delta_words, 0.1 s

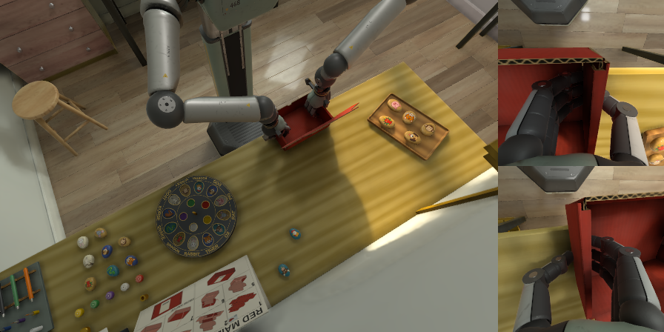R 86 947 486, 24 96 15, 82 -28 49, 21, tips 0 -19 143, 23 20 147, 0 19 147, -23 19 147. L 263 959 603, 6 100 2, 90 -7 43, 4, tips 0 19 145, 23 -4 144, 0 -2 144, -23 0 144. Base. Camera 976, -3 94 34, 100 4 0

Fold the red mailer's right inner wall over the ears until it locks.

R left 1 up 4 near 2 tipaway 2 tipright 3 close 16t500512496i500490497m500490497r500491497 L right 1 down 13 away 3 tipaway 0 close 4t500477490i500506498m500508497r500506497
